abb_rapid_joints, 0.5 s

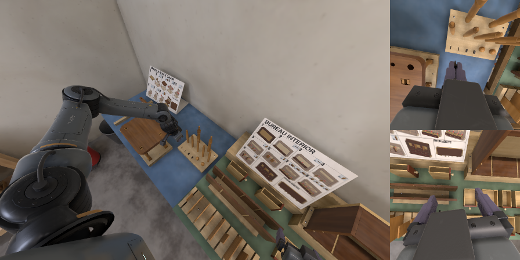R joints -18 1 3 140 -13 -86 -2, 410 -248 386, 60 -3 -80, 19 -97 17, 94. L joints 65 72 -98 100 -48 -18 112, 430 434 231, 20 1 -98, 0 -100 -1, 6. Torso joints 577. Base. Head 46 57. Camera 209 50 997, 38 39 -84, 72 -69 0
T_ROB_R: MoveAbsJ [-18.1,0.9,2.5,140.4,-13.3,-85.5,-2.4], vmax, fine, tool0;
T_ROB_R: g_MoveTo 94.0;
T_ROB_L: MoveAbsJ [64.7,71.7,-97.9,99.6,-48.4,-17.9,112.3], vmax, fine, tool0;
T_ROB_L: g_MoveTo 6.1;
Set_torso [576.8];
Set_base [0.0,0.0,0.0];
Set_head [46.1,57.0];

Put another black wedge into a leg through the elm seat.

T_ROB_R: MoveAbsJ [-18.0,1.0,2.5,140.4,-13.3,-85.6,-2.3], vmax, fine, tool0;
T_ROB_L: MoveAbsJ [61.6,92.3,-97.1,108.1,-34.8,-13.6,98.9], vmax, fine, tool0;
T_ROB_L: g_MoveTo 6.3;
Set_base [0.0,0.2,0.0];
Set_head [46.2,57.0];
